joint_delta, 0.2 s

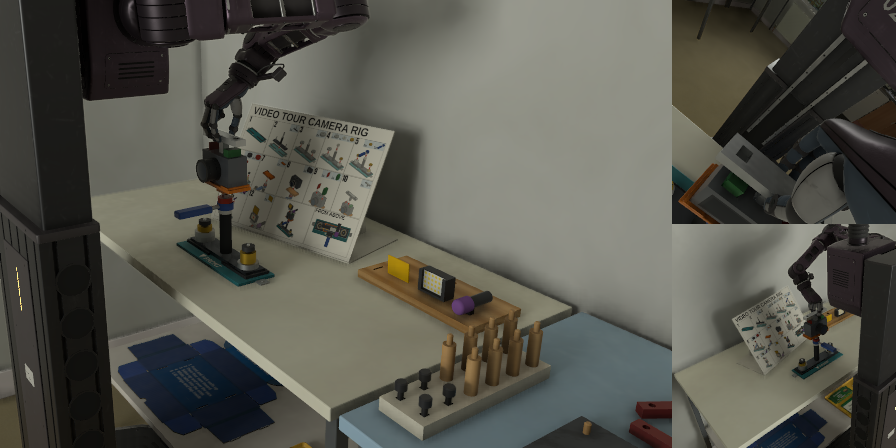R joints 96 20 -114 118 125 -67 -97, 264 -10 275, -1 1 -100, -100 2 1, 18, tips 10 23 104, 15 53 105, 0 54 105, -9 36 47, -19 36 42. Torso joints 765. Base. Camera -514 -1307 636, 60 72 -34, 78 -63 3

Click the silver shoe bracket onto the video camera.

R503500502503499505506485t503521493i502489496m503489495r500500500l500500500 B500500500
